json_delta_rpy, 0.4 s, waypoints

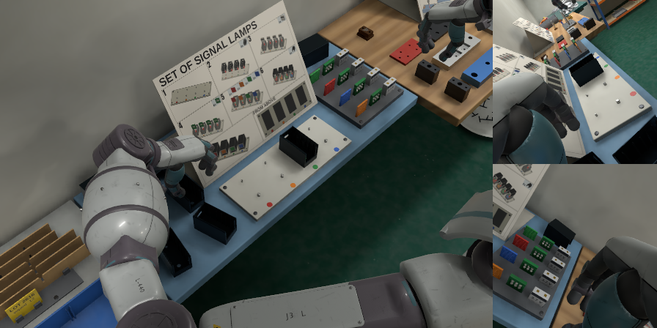R 539 -429 190, 0 1 -100, 100 -1 0, 27, tips 22 34 153, 29 81 154, 6 81 154. L 718 237 106, 1 -14 -99, 1 99 -14, 61, tips 21 -17 153, 30 -98 154, 6 -98 154. Base. Camera 62 722 1173, 44 -44 -78, -71 -71 0

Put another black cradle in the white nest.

{"right": {"position": {"x": 0.3, "y": -0.3, "z": -0.7}, "rotation": {"roll": 0.0, "pitch": 0.1, "yaw": 0.0}, "thumb": {"thumb_x": 0.2, "thumb_y": -0.3, "thumb_z": 0.0}, "index": {"index_x": 0.0, "index_y": 0.2, "index_z": 0.1}, "middle": {"middle_x": 0.0, "middle_y": 0.2, "middle_z": 0.1}}, "left": {"position": {"x": 1.9, "y": 7.8, "z": -19.7}, "rotation": {"roll": -0.2, "pitch": 0.2, "yaw": 0.0}, "thumb": {"thumb_x": 0.2, "thumb_y": -0.5, "thumb_z": 0.0}, "index": {"index_x": 0.0, "index_y": -0.2, "index_z": 0.0}, "middle": {"middle_x": 0.0, "middle_y": -0.1, "middle_z": 0.0}}}
